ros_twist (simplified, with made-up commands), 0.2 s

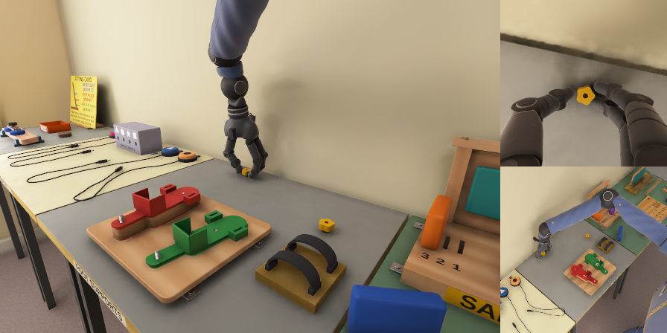R 983 -229 804, 17 -6 -98, -19 -98 2, 33, tips 0 -29 176, 15 27 178, -15 26 178. Camera 204 -547 1112, 88 34 -34, 36 -93 0

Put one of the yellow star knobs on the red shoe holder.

twist: {linear: {x: 0.000, y: 0.000, z: 0.000}, angular: {x: 0.00, y: 0.00, z: 0.00}}
gripper: {position: 0.024}
thumb: {thumb_x: 0.000, thumb_y: 0.013, thumb_z: 0.000}
index: {index_x: 0.000, index_y: -0.018, index_z: -0.003}
middle: {middle_x: 0.000, middle_y: -0.014, middle_z: 0.001}
